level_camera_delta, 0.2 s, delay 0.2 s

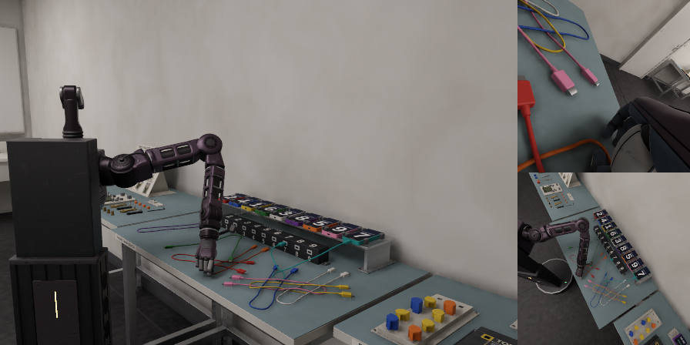R -154 570 1345, 0 100 0, -6 0 -100, 8, tips 15 24 90, 15 54 91, 5 36 62, -8 34 55, -18 33 50. Base. Camera 569, 0 17 99, 100 -1 0

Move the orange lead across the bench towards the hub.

R500501500500500500492t500504500i501492500m500500500r500500500l500500500 B500500500
